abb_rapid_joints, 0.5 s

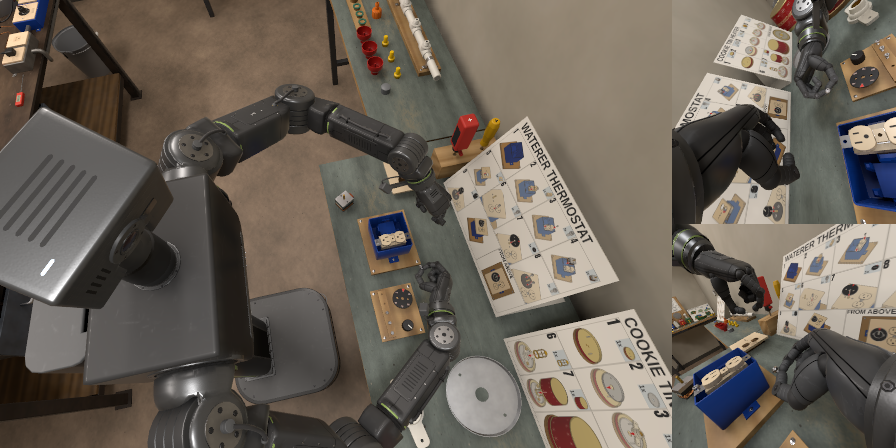R joints 33 24 -52 74 109 -39 -11, 510 26 84, -35 79 -50, 89 45 8, 0, tips 15 32 90, 16 43 91, 6 38 54, -8 36 49, -17 34 45. L joints 54 45 -63 97 69 -56 -18, 552 138 151, 11 6 -99, -50 87 0, 10, tips 15 -24 90, 15 -55 92, 5 -36 62, -8 -34 55, -18 -33 50. Torso joints 841. Base. Camera 289 -184 953, 3 40 -92, 98 -20 -6
T_ROB_R: MoveAbsJ [33.3,23.9,-51.9,73.7,108.6,-39.1,-11.2], vmax, fine, tool0;
T_ROB_R: g_MoveTo 0.0;
T_ROB_R: Set_thumb [14.8,31.6,90.2];
T_ROB_R: Set_index [16.4,43.0,91.5];
T_ROB_R: Set_middle [5.7,37.6,54.5];
T_ROB_R: Set_ring [-8.2,36.0,48.5];
T_ROB_R: Set_little [-17.1,34.3,45.4];
T_ROB_L: MoveAbsJ [54.4,44.7,-62.9,97.1,69.5,-55.5,-17.8], vmax, fine, tool0;
T_ROB_L: g_MoveTo 9.5;
T_ROB_L: Set_thumb [14.6,-23.6,90.4];
T_ROB_L: Set_index [14.5,-55.3,92.0];
T_ROB_L: Set_middle [5.1,-36.3,61.9];
T_ROB_L: Set_ring [-8.1,-33.5,55.1];
T_ROB_L: Set_little [-18.3,-32.8,49.6];
Set_torso [841.0];
Set_base [0.0,0.0,0.0];

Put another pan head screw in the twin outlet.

T_ROB_R: MoveAbsJ [30.2,16.1,-42.4,60.8,123.1,-52.5,-22.5], vmax, fine, tool0;
T_ROB_R: Set_thumb [14.7,34.6,88.5];
T_ROB_R: Set_index [16.8,40.0,88.9];
T_ROB_R: Set_middle [5.7,37.6,54.4];
T_ROB_R: Set_ring [-8.3,36.1,48.1];
T_ROB_R: Set_little [-17.2,34.4,45.2];
T_ROB_L: g_MoveTo 9.4;
T_ROB_L: Set_thumb [14.6,-23.4,90.7];
T_ROB_L: Set_index [14.5,-55.2,91.9];
T_ROB_L: Set_middle [4.8,-36.4,61.4];
T_ROB_L: Set_ring [-8.2,-33.5,54.4];
T_ROB_L: Set_little [-18.0,-32.9,49.2];
Set_base [0.2,-0.1,0.0];
